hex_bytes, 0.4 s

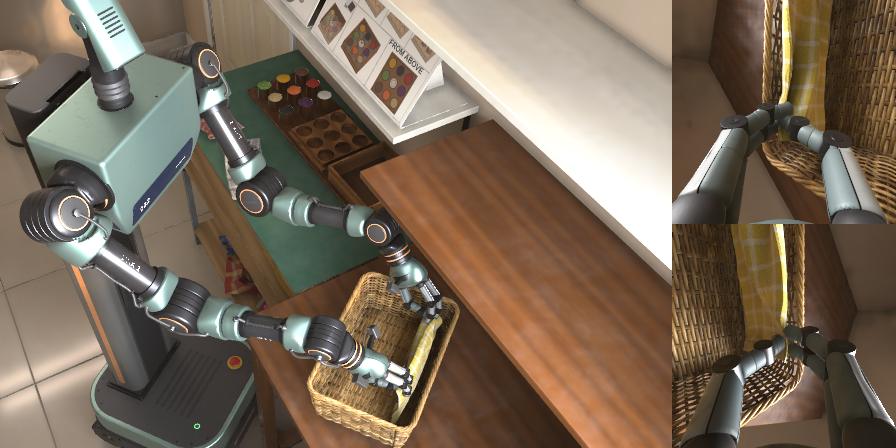R 172 1338 707, 69 72 -5, 68 -67 -29, 0, tips 0 -7 143, 12 8 146, -12 10 147. L 247 1338 884, 47 71 -52, -68 67 29, 0, tips 0 2 142, 12 2 143, -12 -7 146. Base. Camera 1484, 2 76 65, 100 -3 0

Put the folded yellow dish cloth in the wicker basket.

7DE6A88ADA1077087DFFF8008008008008008008008008007D19538AD5F076977CFFF800800800800800800800800800800800800
